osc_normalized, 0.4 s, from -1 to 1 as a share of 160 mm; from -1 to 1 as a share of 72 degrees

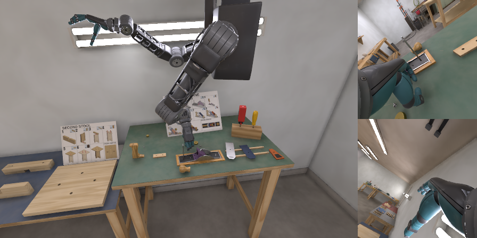R 720 126 698, 75 34 -57, 52 24 82, 96, tips 15 -12 123, 21 106 124, 4 106 125, -13 107 122. L 216 52 11, -2 1 -100, 47 -88 -1, 10, tips 17 -29 106, 18 -65 108, 6 -43 74, -10 -41 66. Base. Camera -17 857 680, 29 -83 -47, -95 -30 -5

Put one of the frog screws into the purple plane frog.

[0.000, 0.000, 0.000, 0.000, 0.000, 0.000, -1.00, 0.000, 0.000, 0.000, 0.000, 0.000, 0.000, 0.000, 0.000, 0.000, 0.000, 0.000, 0.000, -0.078, -0.042, 0.003, 0.028, -0.017, 0.324, 0.80, 0.000, 0.000, 0.000, 0.000, 0.000, 0.000, 0.000, 0.000, 0.000, 0.000, 0.000, 0.000, 0.000, 0.000, 0.000]
